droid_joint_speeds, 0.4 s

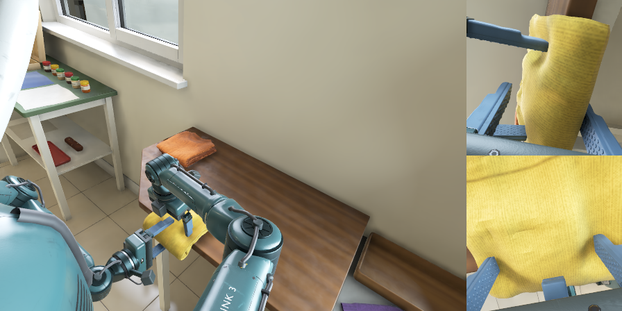R joints 78 -11 -96 69 71 -81 82, 444 140 22, 17 0 -99, 1 -100 0, 108. L joints 30 40 -94 113 -60 -84 16, 419 134 2, 100 0 -5, -5 1 -100, 72. Torso joints 355. Base. Camera 97 -248 614, 70 44 -56, 60 -79 12

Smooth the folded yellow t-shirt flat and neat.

[0.00, 0.00, 0.00, 0.00, 0.00, 0.00, 0.00, 0.02, 0.00, 0.00, 0.01, 0.02, 0.00, -0.01, -0.02, 0.42, 0.000, 0.000, 0.000, 0.000]
